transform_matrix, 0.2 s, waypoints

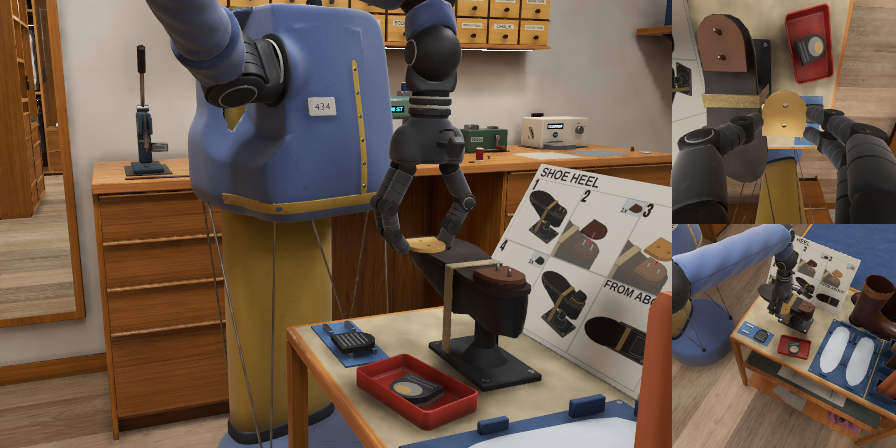R 669 -230 195, -2 -2 -100, -31 -95 3, 53, tips 0 -38 176, 15 37 178, -15 37 178. Camera 1324 -863 416, -79 57 -22, 59 81 0
matrix: 0.949 -0.314 -0.019 0.669 -0.314 -0.949 -0.021 -0.230 -0.011 0.026 -1.000 0.195; gripper: 0.053; thumb: 0.000 -0.038 0.176; index: 0.015 0.037 0.178; middle: -0.015 0.037 0.178

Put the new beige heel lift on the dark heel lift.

matrix: 0.940 -0.341 -0.013 0.753 -0.342 -0.940 -0.018 -0.184 -0.006 0.021 -1.000 0.205; gripper: 0.038; thumb: 0.000 -0.023 0.174; index: 0.015 0.025 0.176; middle: -0.015 0.026 0.176
